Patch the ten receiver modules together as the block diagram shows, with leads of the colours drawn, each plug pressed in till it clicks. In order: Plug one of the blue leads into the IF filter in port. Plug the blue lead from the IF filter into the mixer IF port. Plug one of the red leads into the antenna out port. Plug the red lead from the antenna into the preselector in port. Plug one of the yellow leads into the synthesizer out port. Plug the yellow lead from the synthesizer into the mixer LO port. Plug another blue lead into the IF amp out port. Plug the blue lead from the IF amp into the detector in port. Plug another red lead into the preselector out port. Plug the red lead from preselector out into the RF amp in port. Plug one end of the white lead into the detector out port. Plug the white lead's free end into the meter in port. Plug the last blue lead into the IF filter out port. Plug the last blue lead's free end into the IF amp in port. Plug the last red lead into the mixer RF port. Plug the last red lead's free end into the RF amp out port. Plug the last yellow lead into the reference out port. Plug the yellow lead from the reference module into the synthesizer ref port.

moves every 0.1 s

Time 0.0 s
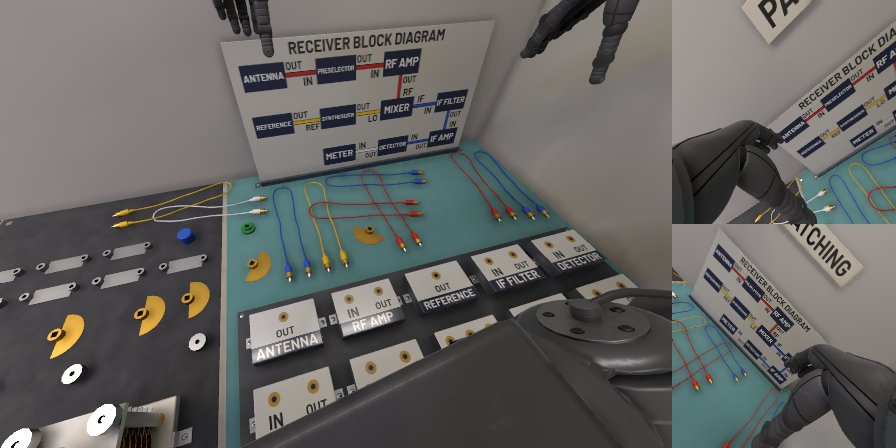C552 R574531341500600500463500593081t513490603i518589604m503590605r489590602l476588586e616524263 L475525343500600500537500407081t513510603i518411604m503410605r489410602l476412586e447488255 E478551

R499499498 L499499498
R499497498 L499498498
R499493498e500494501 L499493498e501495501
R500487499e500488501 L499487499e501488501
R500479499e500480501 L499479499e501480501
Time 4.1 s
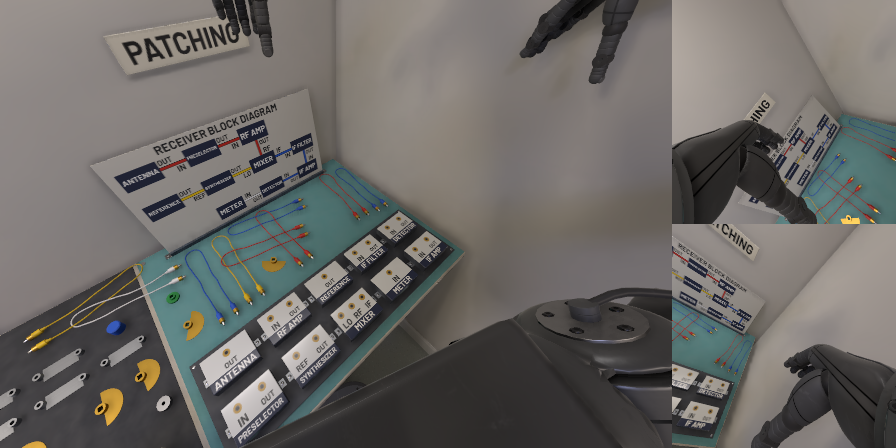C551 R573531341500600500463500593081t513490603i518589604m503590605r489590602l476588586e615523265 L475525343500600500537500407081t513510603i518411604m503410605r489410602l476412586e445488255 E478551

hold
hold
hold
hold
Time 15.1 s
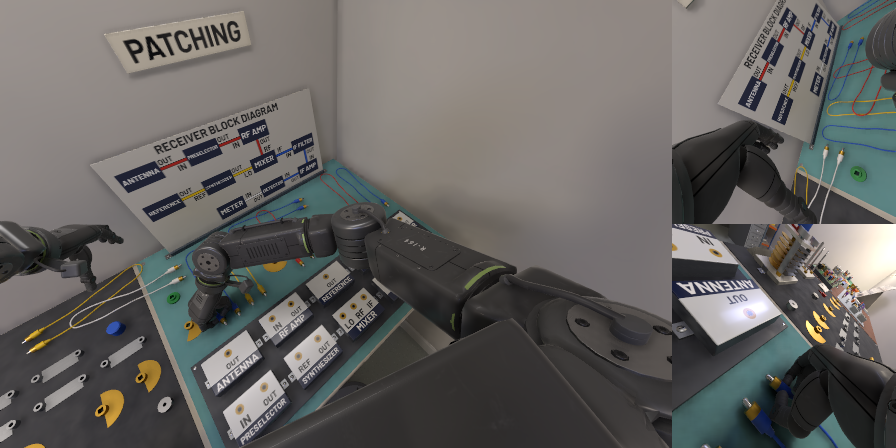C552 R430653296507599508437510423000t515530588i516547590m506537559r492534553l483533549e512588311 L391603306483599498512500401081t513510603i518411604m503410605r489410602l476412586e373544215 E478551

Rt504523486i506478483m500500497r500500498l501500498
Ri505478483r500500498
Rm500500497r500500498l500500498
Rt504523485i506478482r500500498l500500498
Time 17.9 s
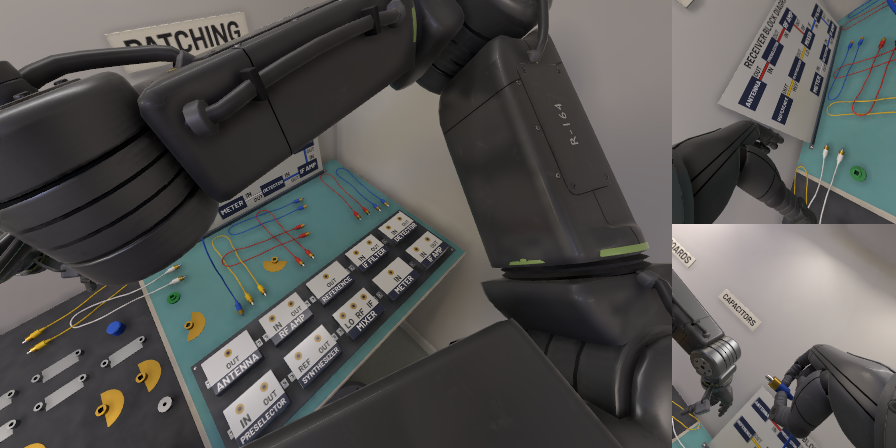C552 R435542290451581532431442544001t515529589i515547591m506538553r491536547l482535543e529516317 L391603306483599498512500401081t513510603i518411604m503410605r489410602l476412586e373544215 E478551

R505431499511502517500e522459477
R506439503509500514500e520480489
R509451508507500511500e520491497
R513463512505500507500
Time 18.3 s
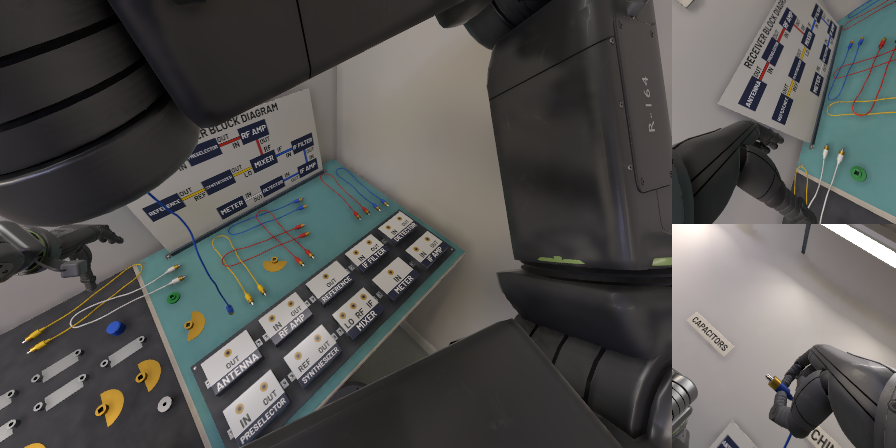C552 R436519292438567541444426537001t515529589i515547591m506538553r491536547l482535543e536505311 L391603306483599498512500401081t513510603i518411604m503410605r489410602l476412586e373544215 E478551

R518475517503500505500
R522486521
R525495527
R529499532e539516512
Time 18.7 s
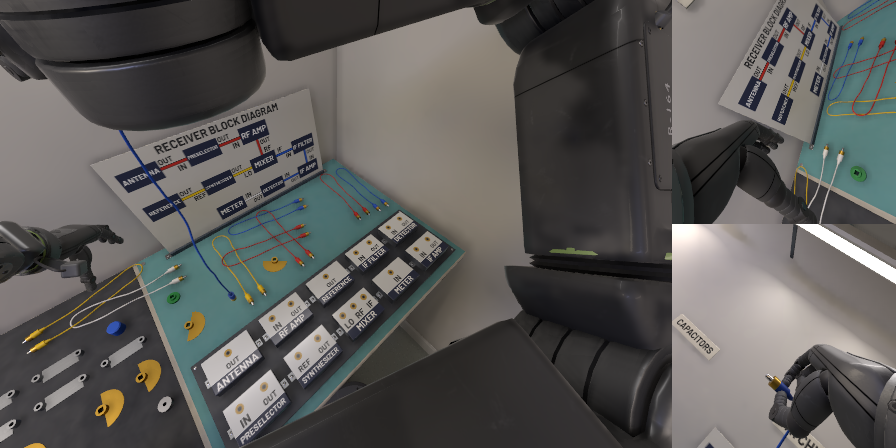C552 R442514299436564542446424536001t515529589i515547591m506538553r491536547l482535543e546506314 L391603306483599498512500401081t513510603i518411604m503410605r489410602l476412586e373544215 E478551

R533501537e545519511
R537501541e551522509
R541502545e554527506
R544502549e557530503
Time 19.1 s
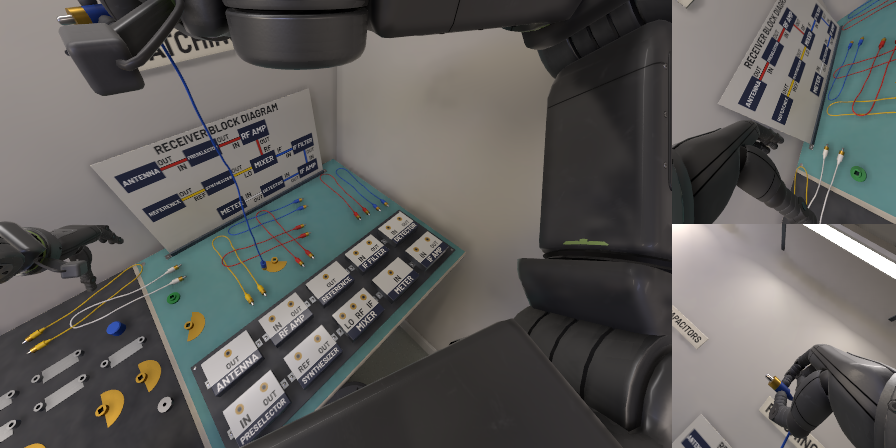C552 R454515313436564542446424536001t515529589i515547591m506538553r491536547l482535543e561513317 L391603306483599498512500401081t513510603i518411604m503410605r489410602l476412586e373544215 E478551

R546502551e557531498
R546502552500501499500
R546503551
R544503549
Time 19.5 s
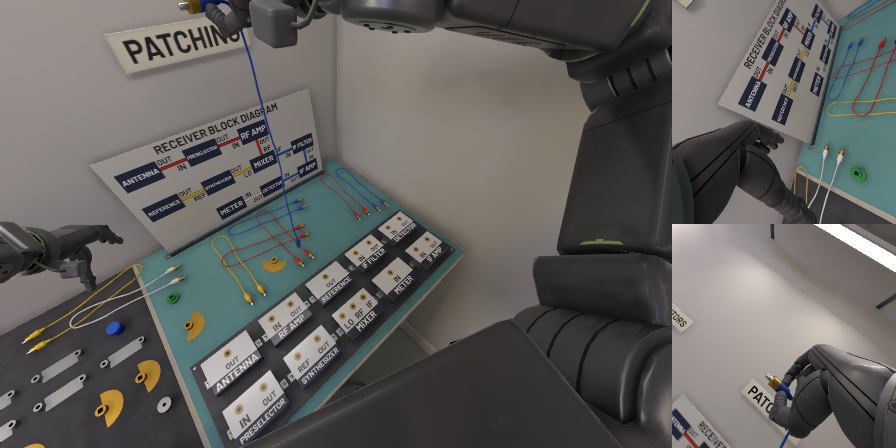C552 R468516330437565542446424536001t515529589i515547591m506538553r491536547l482535543e579523316 L391603306483599498512500401081t513510603i518411604m503410605r489410602l476412586e373544215 E478551

R542503546
R538503543
R534503538e526514487
R530503533
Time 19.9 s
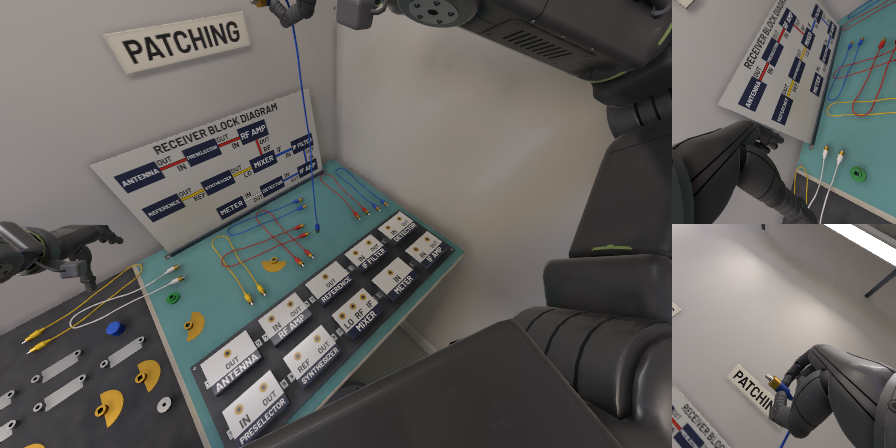C552 R479517343437565542446424536001t515529589i515547591m506538553r491536547l482535543e591531312 L391603306483599498512500401081t513510603i518411604m503410605r489410602l476412586e373544215 E478551

R526502529
R522502524
R518504519499500499500
R514509514499500498500
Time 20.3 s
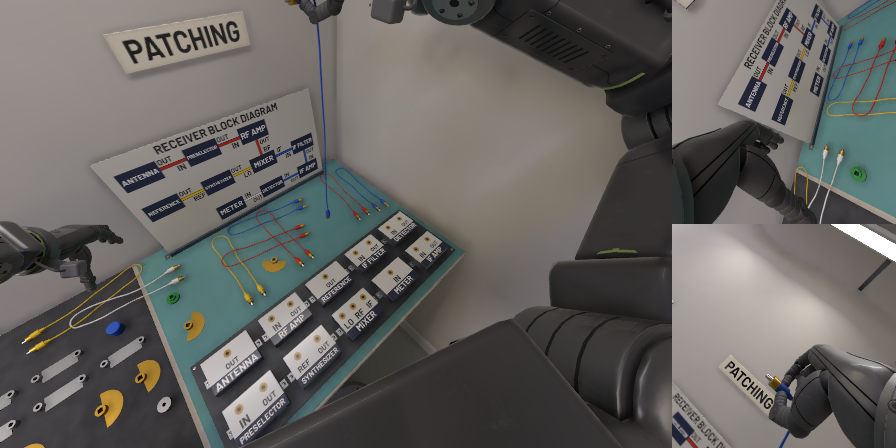C552 R488518353437566542445424536001t515529589i515547591m506538553r491536547l482535543e596534309 L391602306483599498512500401081t513510603i518411604m503410605r489410602l476412586e373544215 E478551

R509515510498500497500
R504523508497500495500
R500529508495500493500
R498534512494500492500
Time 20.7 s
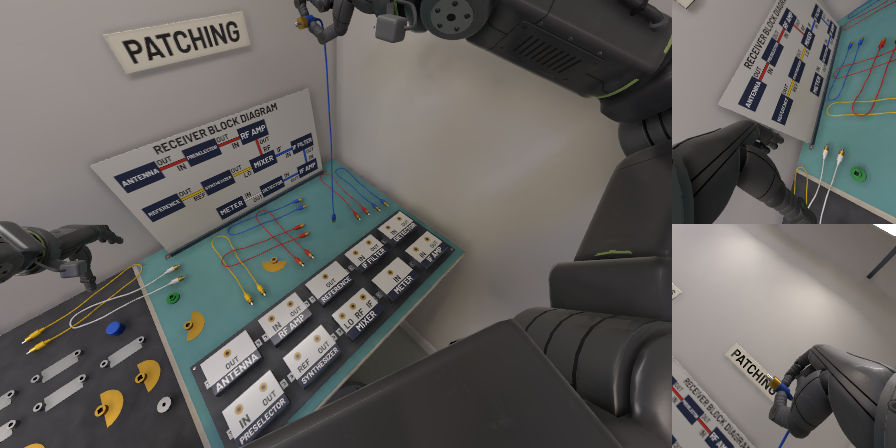C552 R489526356441571539441429539001t515529589i515547591m506538553r491536547l482535543e597536309 L391602306483599498512500401081t513510603i518411604m503410605r489410602l476412586e373544215 E478551

R496535519494500491500
R495535527495499491500
R493533534495498491500t501511496e482499514
R493534539494497491500e478499516
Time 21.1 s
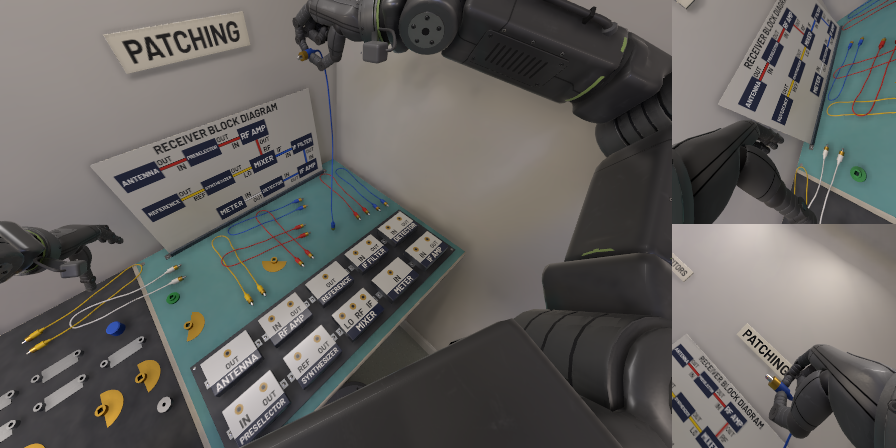C552 R487538365448579533434438542001t515529590i516547591m506538553r491536547l482535543e593537312 L391602306483599498512500401081t513510603i518411604m503410605r489410602l476412586e373544215 E478551

R493538541494496490500
R494545539493495488500
R495555534494495487500
R496564527498495487500
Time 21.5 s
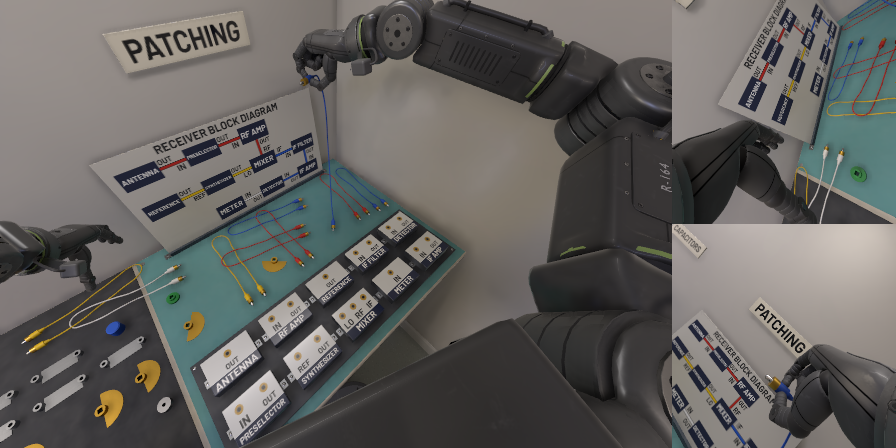C552 R485554378458587524424451543001t515528590i516547591m506538553r491536547l482535543e585538318 L391602306483599498512500401081t513510603i518411604m503410605r489410602l476412586e373544215 E478551

R498572520502496487500e483519513
R500575513506496486500e488518509
R504575504508496484500e492515506
R509572493509496481500e498511502
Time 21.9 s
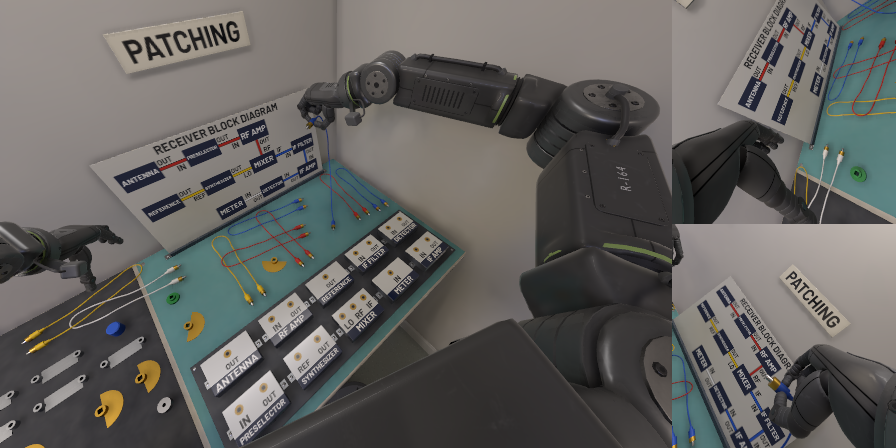C552 R486579383471592528415462536001t515528590i516547591m506538553r491536547l482535543e581545321 L391603306483599498512500401081t513510603i518411604m503410605r489410602l476412586e373544214 E478551

R516567479510495478500
R523561465511494476500
R529556454513494475500
R532554446517493477500
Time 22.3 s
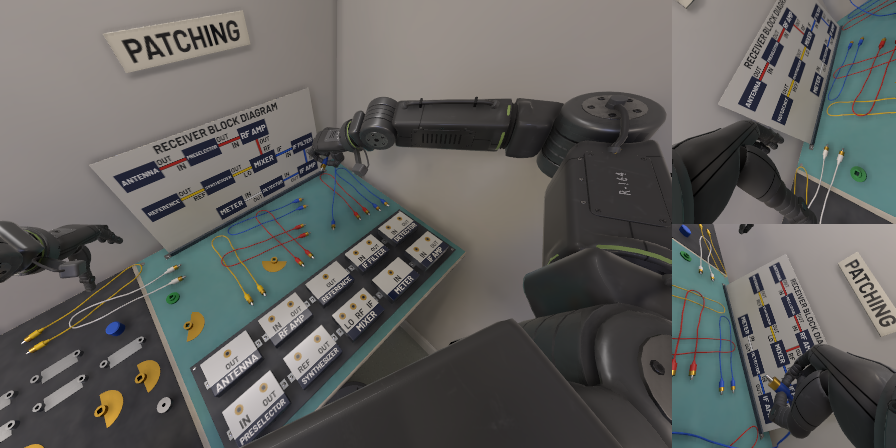C552 R494600372494592539405483527001t515528590i516547591m506538553r491536547l482535543e584547319 L391602306483599498512500401081t513510603i518411604m503410605r489410602l476412586e373544214 E478551

R534553443522493479500
R535554441527492483500
R534552443530491486500
R532550447530491489500
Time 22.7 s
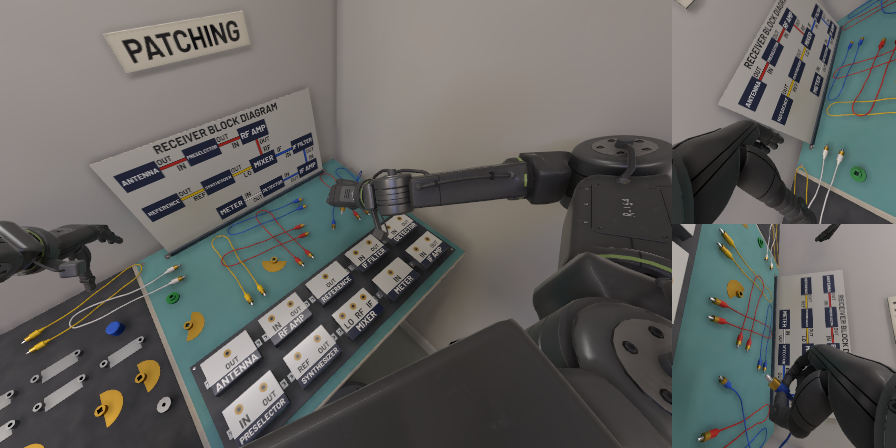C552 R506617354506576564401496515001t515528590i516547591m506538553r491536547l482535543e594557313 L391602306483599498512500401081t513510603i518411604m503410605r489410602l476412586e373544215 E478551

R527546455527492492500
R520540465521493494500e509527486
R514531476515495496500e504518492
R507518487
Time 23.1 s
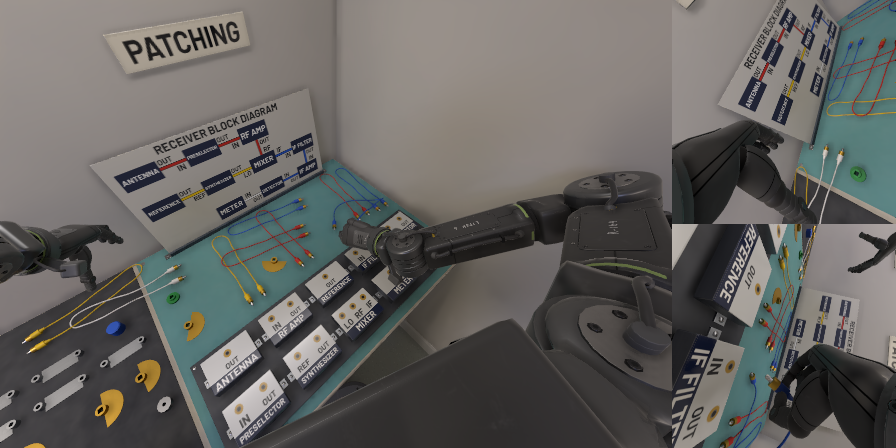C552 R512629345506560580400500508001t515528590i516547591m506538553r491536547l482535543e599568307 L391602306483599498512500401081t513510603i518411604m503410605r489410602l476412586e373544215 E478551

R503508494
hold
Rt502512495
hold
